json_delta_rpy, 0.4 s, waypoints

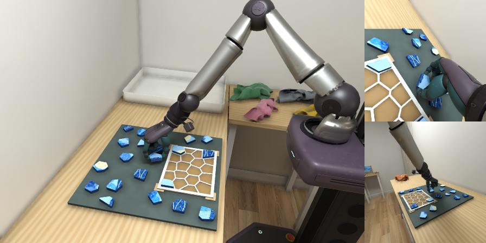R 595 30 50, 2 1 -100, 89 46 2, 27, tips 15 17 124, 15 74 125, 7 44 70, -10 40 62, -21 39 57. Base. Camera 401 736 659, 12 -84 -53, -98 -18 5

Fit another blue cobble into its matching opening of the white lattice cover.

{"arm": {"position": {"x": -63.7, "y": -36.0, "z": 19.0}, "rotation": {"roll": -0.5, "pitch": 0.5, "yaw": 28.7}, "grip": 0.13, "thumb": {"thumb_x": 0.2, "thumb_y": 4.8, "thumb_z": -0.5}, "index": {"index_x": 0.4, "index_y": -4.0, "index_z": -0.6}, "middle": {"middle_x": 0.0, "middle_y": 0.0, "middle_z": -2.1}, "ring": {"ring_x": 0.0, "ring_y": 1.3, "ring_z": -2.3}, "little": {"little_x": -0.2, "little_y": 0.9, "little_z": -1.6}}, "base": {"forward": -0.2, "left": -0.1, "turn_left": 0.0}}
